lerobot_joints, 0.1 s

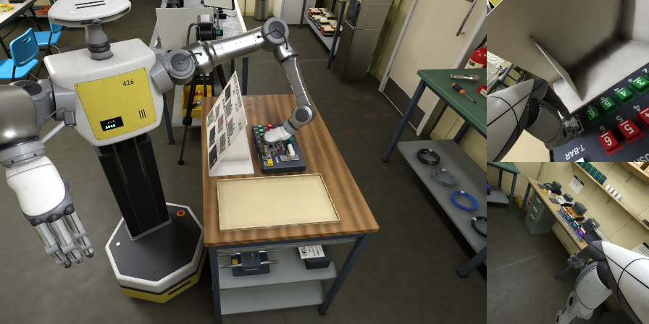R joints 79 66 -37 102 -107 98 -133, 606 -222 423, 0 0 -100, 100 0 0, 104, tips 9 -10 133, 25 112 135, 7 113 135, -11 113 131. L joints 46 101 -91 97 -41 67 43, 338 488 66, -2 -3 -100, 44 90 -4, 5, tips 16 -36 134, 17 -65 135, 7 -48 68, -11 -47 60. Torso joints 787. Base. Camera 1033 -152 899, -59 43 -69, 57 82 3
{"right_j1.pos": 79.2, "right_j2.pos": 65.7, "right_j3.pos": -37.0, "right_j4.pos": 101.6, "right_j5.pos": -106.8, "right_j6.pos": 98.3, "right_j7.pos": -132.8, "right_grip.pos": 100, "right_thumb_x.pos": 8.8, "right_thumb_y.pos": -10.0, "right_thumb_z.pos": 133.1, "right_index_x.pos": 24.9, "right_index_y.pos": 112.2, "right_index_z.pos": 134.9, "right_middle_x.pos": 6.5, "right_middle_y.pos": 112.7, "right_middle_z.pos": 135.3, "right_ring_x.pos": -11.4, "right_ring_y.pos": 113.1, "right_ring_z.pos": 131.3, "left_j1.pos": 46.4, "left_j2.pos": 100.8, "left_j3.pos": -91.1, "left_j4.pos": 97.3, "left_j5.pos": -40.6, "left_j6.pos": 67.3, "left_j7.pos": 42.8, "left_grip.pos": 4, "left_thumb_x.pos": 16.2, "left_thumb_y.pos": -35.9, "left_thumb_z.pos": 134.0, "left_index_x.pos": 17.1, "left_index_y.pos": -65.1, "left_index_z.pos": 135.5, "left_middle_x.pos": 6.6, "left_middle_y.pos": -48.4, "left_middle_z.pos": 67.6, "left_ring_x.pos": -10.8, "left_ring_y.pos": -46.9, "left_ring_z.pos": 60.2, "t1.pos": 787.4, "forward.pos": 0.0, "left.pos": 0.0, "turn_left.pos": 0.0}

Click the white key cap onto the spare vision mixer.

{"right_j1.pos": 79.2, "right_j2.pos": 65.7, "right_j3.pos": -37.0, "right_j4.pos": 101.6, "right_j5.pos": -106.8, "right_j6.pos": 98.3, "right_j7.pos": -132.8, "right_grip.pos": 100, "right_thumb_x.pos": 8.8, "right_thumb_y.pos": -9.9, "right_thumb_z.pos": 133.1, "right_index_x.pos": 24.9, "right_index_y.pos": 112.2, "right_index_z.pos": 134.9, "right_middle_x.pos": 6.5, "right_middle_y.pos": 112.7, "right_middle_z.pos": 135.4, "right_ring_x.pos": -11.4, "right_ring_y.pos": 113.0, "right_ring_z.pos": 131.4, "left_j1.pos": 45.9, "left_j2.pos": 100.3, "left_j3.pos": -91.3, "left_j4.pos": 97.1, "left_j5.pos": -40.6, "left_j6.pos": 66.6, "left_j7.pos": 42.5, "left_grip.pos": 0, "left_thumb_x.pos": 20.4, "left_thumb_y.pos": -72.3, "left_thumb_z.pos": 116.7, "left_index_x.pos": 23.8, "left_index_y.pos": -30.7, "left_index_z.pos": 117.6, "left_middle_x.pos": 6.6, "left_middle_y.pos": -47.9, "left_middle_z.pos": 68.0, "left_ring_x.pos": -10.8, "left_ring_y.pos": -46.3, "left_ring_z.pos": 60.3, "t1.pos": 787.4, "forward.pos": 0.0, "left.pos": 0.1, "turn_left.pos": 0.0}
